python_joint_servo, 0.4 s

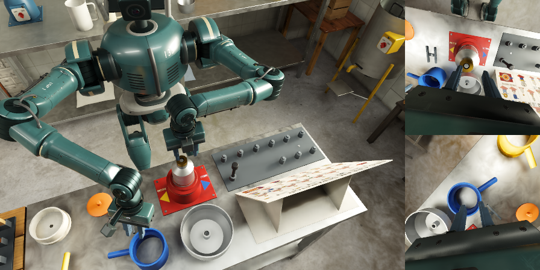R joints 111 29 -123 87 -85 69 86, 562 -190 157, 22 -14 -97, -52 -85 0, 28. L joints 95 17 -80 98 -82 102 -102, 410 16 242, -2 2 -100, 7 100 1, 45. Torso joints 412. Base. Camera 844 -93 926, -57 21 -80, 35 94 1
right.servo_j([1.942, 0.502, -2.141, 1.512, -1.482, 1.196, 1.497])
right.gripper.move(0.028)
left.servo_j([1.663, 0.301, -1.399, 1.702, -1.439, 1.774, -1.788])
left.gripper.move(0.045)
torso.move(0.412)
base.move(0.000, 0.000, 0.000)

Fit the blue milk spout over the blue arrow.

right.servo_j([1.800, 0.275, -2.107, 1.195, -1.450, 1.180, 1.437])
left.servo_j([1.624, 0.555, -1.424, 1.766, -1.391, 1.743, -1.552])
torso.move(0.413)
